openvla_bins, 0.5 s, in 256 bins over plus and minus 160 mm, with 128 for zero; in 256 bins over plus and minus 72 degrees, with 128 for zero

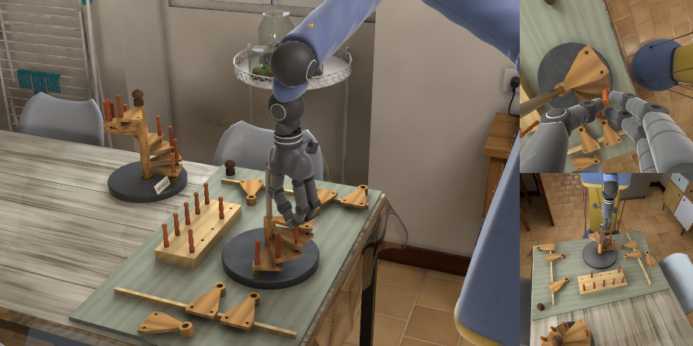R 74 96 1549, 8 89 45, 67 29 -69, 3, tips 0 -15 176, 15 13 178, -15 9 177. Base. Camera 1735, -3 -89 -46

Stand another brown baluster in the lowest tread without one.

128 137 131 130 128 128 0 128 128 128 128 128 128 128 128 128 128 128 128
